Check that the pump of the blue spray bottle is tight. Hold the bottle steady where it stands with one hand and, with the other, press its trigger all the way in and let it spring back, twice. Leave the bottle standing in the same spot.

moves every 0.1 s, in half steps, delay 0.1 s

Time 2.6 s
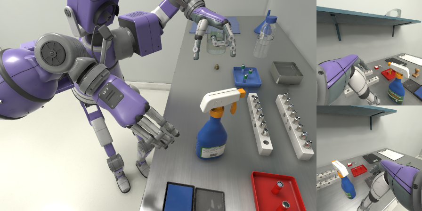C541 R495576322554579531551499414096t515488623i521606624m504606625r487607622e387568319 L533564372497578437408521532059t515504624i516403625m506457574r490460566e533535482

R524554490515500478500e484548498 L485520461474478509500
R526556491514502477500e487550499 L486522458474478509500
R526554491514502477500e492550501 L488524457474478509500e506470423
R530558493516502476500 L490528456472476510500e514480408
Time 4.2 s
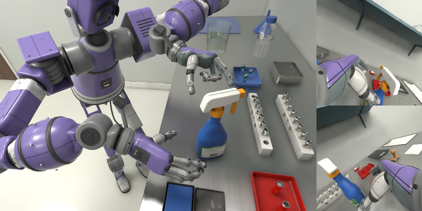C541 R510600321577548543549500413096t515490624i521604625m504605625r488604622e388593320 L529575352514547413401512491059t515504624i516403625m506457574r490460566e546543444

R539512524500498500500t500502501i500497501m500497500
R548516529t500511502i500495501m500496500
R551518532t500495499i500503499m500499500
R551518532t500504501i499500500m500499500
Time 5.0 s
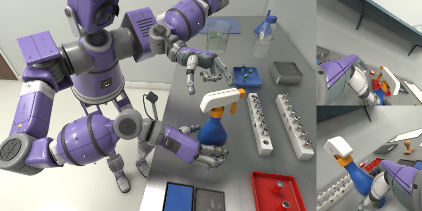C541 R527606331576548544550500413091t515493624i521597627m504602626r488602622e406600322 L529575352514547413401512491059t515504624i516403625m506457574r490460566e546543444

R509504505
hold
R500500500500498500500
hold
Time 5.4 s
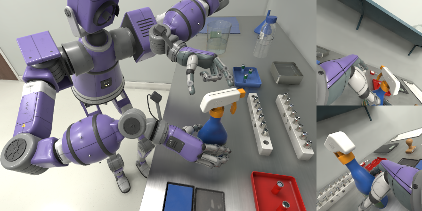C541 R529606332576548544550500413092t515492624i521597627m504602626r488602622e407600322 L529575352514547413401512491059t515504624i516403625m506457574r490460566e546543444

hold
Rt500505501m500497500r500497500
Rt500507501i500503499m500496500r500495500
Rt500506500m500496499r500495500
Rt500504500m500496500r500495500
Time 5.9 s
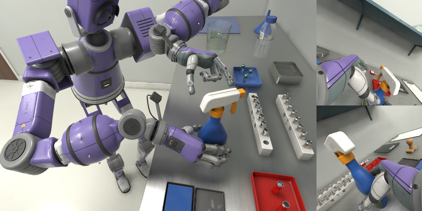C541 R529606332576548544550500414085t515497625i521596627m504599625r488598622e407600322 L529575352514547413401512491059t515504624i516403625m506457574r490460566e546543444

Rt500503499m500495500r500495500
Rt500504500m500494500r500495500
Rt500504500i500508498m500495500r500495500
Rt500505500m500495500r500495500
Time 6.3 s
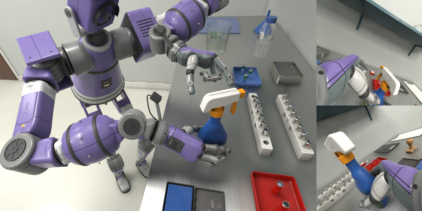C541 R529606332576548544550500414077t515503624i521597627m504592625r488591622e407600322 L529575352514547413401512491059t515504624i516403625m506457574r490460566e546543444

Rt500505500m500495500r500495500
Rt500504500m500495500r500495500
Rt500505500m500495500r500495500
Rm500495500r500495500
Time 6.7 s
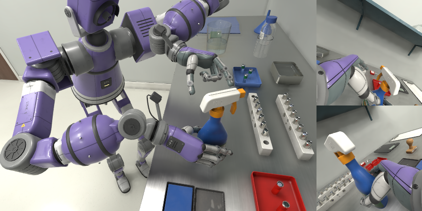C541 R529606332576548544550500414072t515508624i521603625m504586625r488585622e407600322 L529575352514547413401512491059t515504624i516403625m506457574r490460566e546543444

Rt500504500m500495500r500495500
Rt500504500m500495500r500495500
Rt500504500m500495500r500495500
Rm500495500r500495500
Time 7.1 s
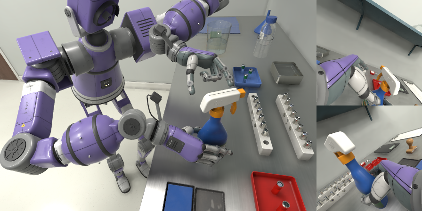C541 R529606332576548544550500414065t515512624i521603625m504580625r488580622e407600322 L529575352514547413401512491059t515504624i516403625m506457574r490460566e546543444

Rt500498500m500495500r500495500
Rt500504500i500498501m500499500r500509500
Rt501514498i500492502m500497499
Rt502524496i500487503m500495498
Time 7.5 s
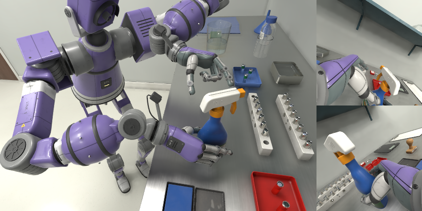C541 R529606332576548544551500414061t515514624i521600626m504578626r488583622e407600322 L529575352514547413401512491059t515504624i516403625m506457574r490460566e546543444

Rt502523496i500488503m500493498
R500500500t501520496i500490501m500487497r500499500
Rt500516497m500483497r500497500
Rt499515497i500496500m501481496
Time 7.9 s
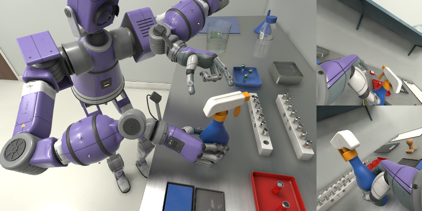C541 R528606332576548544550500414049t516520624i521586629m504582626r488585622e407600322 L529575352514547413401512491059t515504624i516403625m506457574r490460566e546543444

Rt499517496i500499499
Rt500519496i500502499m501484496 L500500496
L504502485e505512487
L506506473e509524476
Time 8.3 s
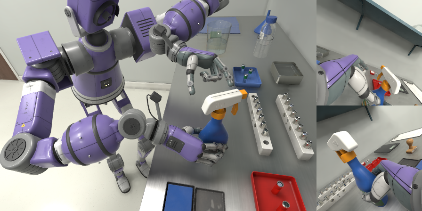C541 R528606332576548544550500414049t515519624i521585629m504580626r488583622e407600322 L529575350514547413401512491059t515504624i516403625m506457574r490460566e547544443

L508510459e509528466
R500502500 L509512450e506528460
L510512448e506532458
L509514450e505534461
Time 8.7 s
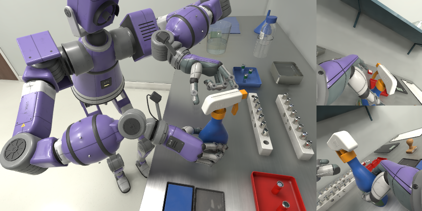C541 R528606332576548544550500414049t515519624i521585629m504580626r488583622e407600322 L530577342514548413401512491059t515504624i516403625m506457574r490460566e548549437

L508514457e505534467
R499504498 L505512463e502530471
L504508474e502524479
L503506481e503520488
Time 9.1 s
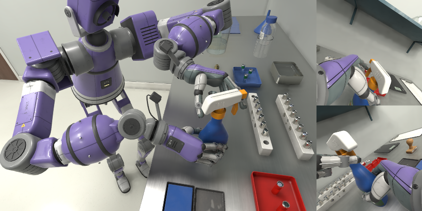C541 R528606332576548544551500414049t516519624i521585629m505580626r488583622e406600322 L532580333514548413401512491059t515504624i516403625m506457574r490460566e548557428

hold
R502504499
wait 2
Lt500496500i500505500
Lt500494500i500507500
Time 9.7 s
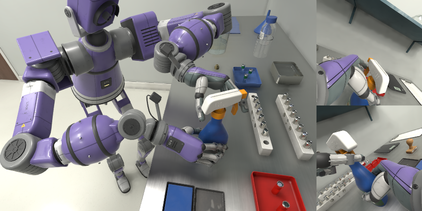C541 R528606332576548544551500414049t516519624i521585629m505580626r488583622e406600322 L532580332514547413401512491058t515503624i516404625m506457574r490460566e548558427

hold
Lt500495500i500507500
Lt500495500i500507500
Rt499520496 Lt500495500i500506500
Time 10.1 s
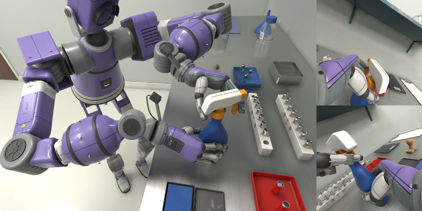C541 R528606332576548544551500414049t516519624i521585629m505580626r488583622e406600322 L532580332514547413401512491048t515497624i516412625m506457574r490460566e548558427

Lt500495500i500501500
Lt500495500
Lt500495500
Lt500496500
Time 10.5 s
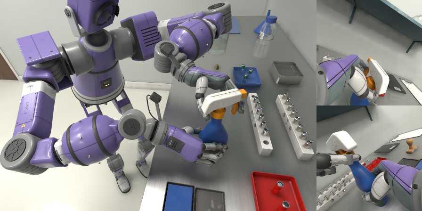C541 R528606332576548544551500414049t516519624i521585629m505580626r488583622e406600322 L532580332514547413401512491040t515490624i516413625m506457574r490460566e548558427

Lt500496500
hold
Lt500501500i500502500
Lt500487499i500517500m500500498r500500498
Lt502474495i502530496m500500497r500500497
Lt502465491i503537492
Lt503466491i504532493m500500497r500500497
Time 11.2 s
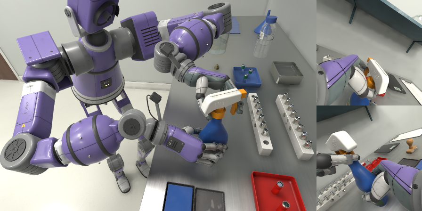C541 R529606332576548544551500414049t515519624i521585629m505580626r488583622e407600322 L532580332513548413401512491031t516485624i515422625m506457572r490460564e548558427

L503498501500500500500t503461488i504530491m501500497r500500497
Lm501500497
Lt502462488i504530491m500500497r500500497
Lm500500497
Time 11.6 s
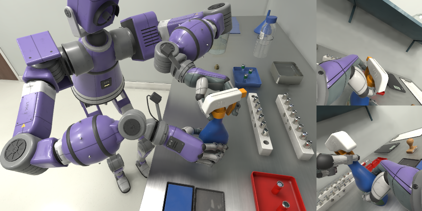C541 R529606332576548545551500414049t515519624i521585629m505580626r488583622e407600322 L532581332512548413401511492027t516482624i515425624m507456569r490460561e548558427

L503496501
Lm500500497r500499498
Lt501473493i502522495m500500498
Lt500492499i500507499m500500501r500501500
Lt500501500i500499500r500501501
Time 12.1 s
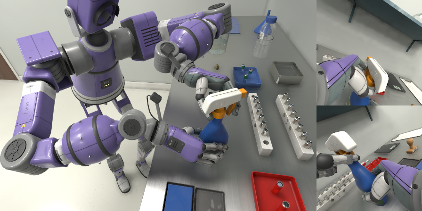C541 R529606332576548545551500414049t515519624i520585629m505580626r488583622e407600322 L532581332512548413401511492028t516483624i515425625m506456565r490459558e548558427

Lt500501500i501499500
Lt500499500i501502500
Lt501498500i501504500
Lt500502499i500501500m500500502r500500502
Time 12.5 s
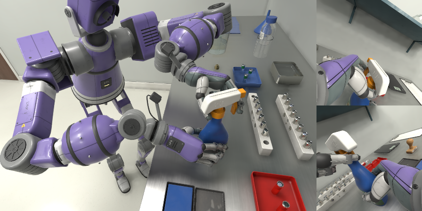C541 R529606332576548544551500414049t515519624i520585629m505580626r488583622e406600322 L532580332513548413401512491038t515489624i515416625m507456567r490460559e548558428

Lt500508500i500494501m500500504r500500504
Lt500514500i500487501m500500505r500500505
Lt499511500i500486500m500500505r500500505
Ri501503499 Lt500505500i500494500
